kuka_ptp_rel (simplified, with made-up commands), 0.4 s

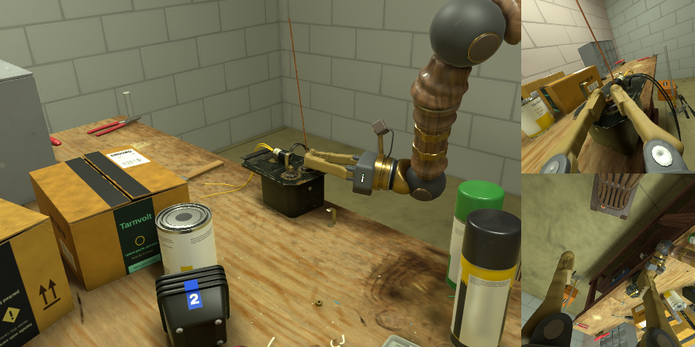R joints 130 11 80 98 128 84 -99, 363 21 379, 0 0 -100, 0 100 0, 100. L joints 87 33 23 97 146 -93 -28, 561 301 99, 99 0 10, 1 -100 -8, 10. Torso joints 459. Camera 322 1119 468, 36 -83 -42, -93 -37 -6

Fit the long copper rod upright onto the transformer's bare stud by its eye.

R: PTP_REL {A1 -0.22, A2 -0.23, A3 -0.11, A4 -0.57, A5 -0.05, A6 0.14, A7 -0.33}
L: PTP_REL {A1 -1.41, A2 -0.49, A3 0.36, A4 -1.82, A5 0.02, A6 0.32, A7 0.67}
L: GRIP(6.1)
